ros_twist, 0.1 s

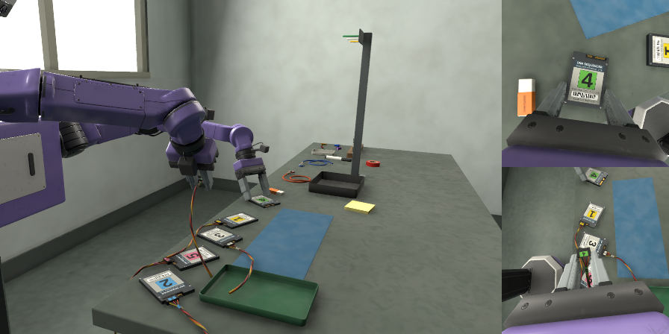R 566 111 166, -6 58 -81, 99 10 0, 23. L 583 515 18, 41 -29 -87, -58 -82 0, 69. Camera 915 -652 409, -28 93 -24, 95 30 3

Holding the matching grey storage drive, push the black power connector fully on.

right_twist: {linear: {x: 0.000, y: 0.000, z: 0.000}, angular: {x: 0.00, y: 0.00, z: 0.00}}
right_gripper: {position: 0.000}
left_twist: {linear: {x: -0.005, y: -0.068, z: 0.096}, angular: {x: 0.00, y: 0.01, z: -0.23}}
left_gripper: {position: 0.059}
